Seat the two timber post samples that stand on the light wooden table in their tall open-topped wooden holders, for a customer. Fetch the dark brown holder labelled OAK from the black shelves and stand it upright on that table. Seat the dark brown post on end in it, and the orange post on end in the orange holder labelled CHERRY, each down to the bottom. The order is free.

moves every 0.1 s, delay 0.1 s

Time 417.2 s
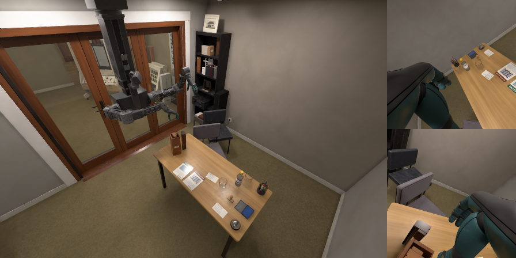C539 R445737593500600500592500540057t515511625i521583625m504583625r488583622e359683516 L493677636500600500431500572096t515512623i521394624m504394625r487393622e449698703

R500482500e501482500 L500482500e500482500
R500479500e501479500 L500479500e500479500
R500477500e500477500 L500477500e500477500
R500478500e500478500 L500478500e500478500
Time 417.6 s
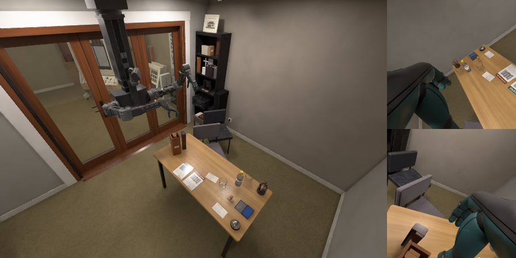C539 R445729593500600500592500540057t515511625i521583625m504583625r488583622e359675516 L493669636500600500431500572096t515512623i521394624m504394625r487393622e449690703

R500479500e500479500 L500479500e500479500
R500479500e500479500 L500479500e500478500
R500478500e500478500 L500478500e500478500
R500478500e500478500 L500478500e500478500
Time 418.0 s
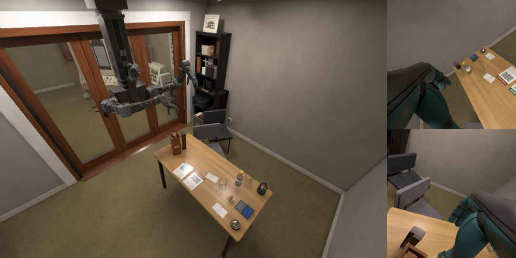C539 R445719593500600500592500540057t515511625i521583625m504583625r488583622e359666516 L493660636500600500431500572096t515512623i521394624m504394625r487393622e449681703

R500479500e500478500 L500478500e500479500
R500482500e501480500 L500482500e500481500
R500485500e501482500 L500485500e500485501
R500489500e500485500 L500490500
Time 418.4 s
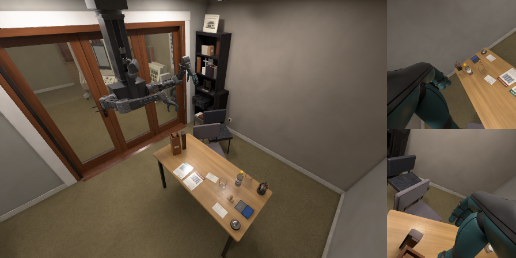C539 R445711593500600500592500540057t515511625i521583625m504583625r488583622e359657516 L493651636500600500431500572096t515512623i521394624m504394625r487393622e449672703

R500494500e500492500 L500493500
R500497500
hold
hold
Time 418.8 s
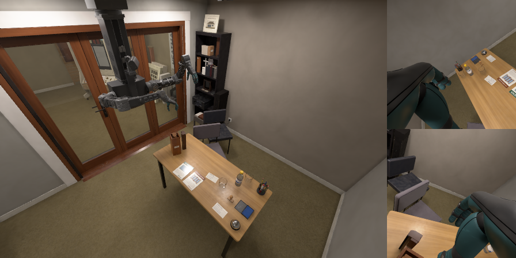C539 R445708593500600500592500540057t515511625i521583625m504583625r488583622e360653516 L493648636500600500431500572096t515512623i521394624m504394625r487393622e449669703

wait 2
Rt500495500i500508499m500503500r500501500
Rt499479498i500524495m500516498r500509499
Rt499465491i500533490m500529493r500520497
Rt498463485i500537483m500537487r500538488
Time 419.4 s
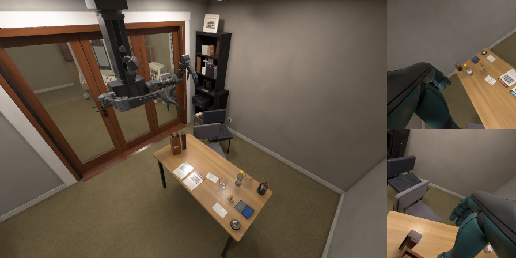C539 R445708593500600500592500540071t514504625i521592624m504588625r488586622e360653516 L493648636500600500431500572096t515512623i521394624m504394625r487393622e449669703

Rt499474485m500531485r500537484
Rt501486489r500525487
Ri500504497m500508495r500511493
Rt502498497
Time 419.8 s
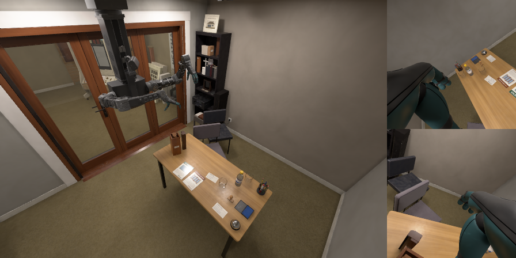C539 R445708593500600500592500540096t513466609i521629608m504628610r488627607e360653516 L493648636500600500431500572096t515512623i521394624m504394625r487393622e449669703

Rr500501499
R499498501501501501500
R498492504505502502500
R497482508510503503500
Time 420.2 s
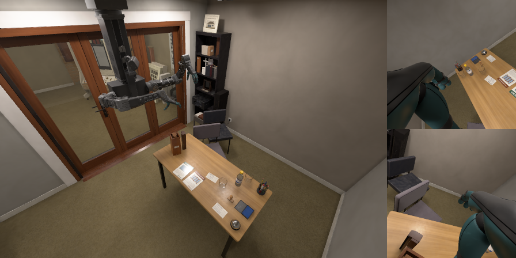C539 R444707593499600502592500539096t515464606i521630607m504630608r487631605e360653516 L493648636500600500431500572096t515512623i521394624m504394625r487393622e449669703

R495472512515505505500
R493462515520507508500
R490450517525508510500e494501493
R487438516529508512500e492500491
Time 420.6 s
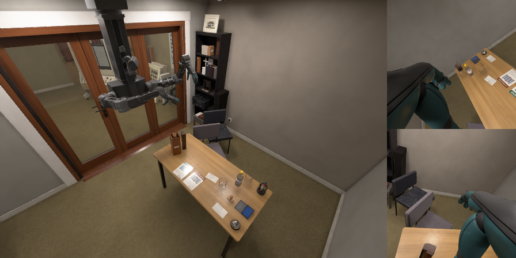C539 R442694599491596525595500532096t515464606i521630607m504630608r487631605e359654514 L493648636500600500431500572096t515512623i521394624m504394625r487393622e449669703

R483427514533507513500e492502490
R479416511536505515500e491505489
R474406505538503516500e491506489
R469398496539500517500e489506488
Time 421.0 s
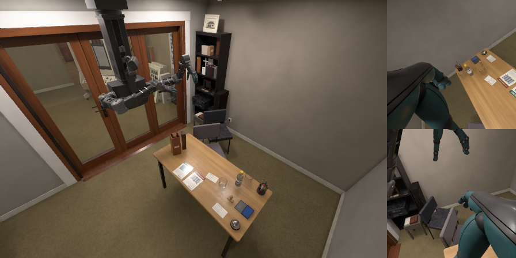C539 R433662606478571567597507525096t515464606i521630607m504630608r487631605e355655510 L493648636500600500431500572096t515512623i521394624m504394625r487393622e449669703

R463394485539497517500e488507487
R456392475539493516500e487505487
R450394464537490515500e488507488
R446400455535488513500e489508489
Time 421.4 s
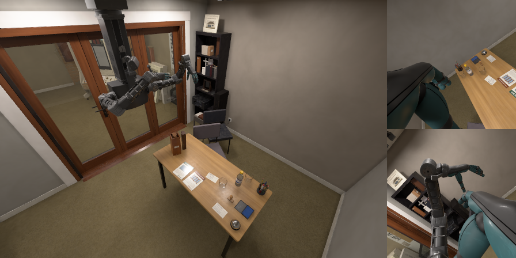C539 R416616600462520590592514536096t515464606i521630607m504630608r487631605e350656505 L493648636500600500431500572096t515512623i521394624m504394625r487393622e449669703

R443408449532486511500e488508489
R442419445529484509500e488506490
R444432445525484507500e489506491
R448445447521484505500e491506493
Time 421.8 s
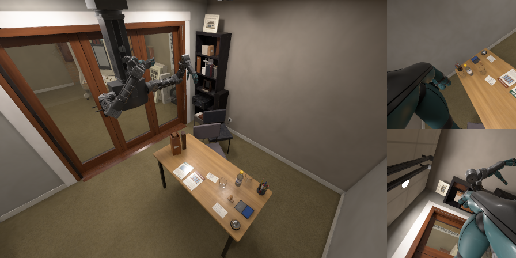C539 R392578578445475580581507558096t515464606i521630607m504630608r487631605e345658500 L493648636500600500431500572096t515512623i521394624m504394625r487393622e449669703

R454457453517486503500e492507494
R462468461513488502500e495505496
R472478471510491501500e497502497
R483487482506494500500
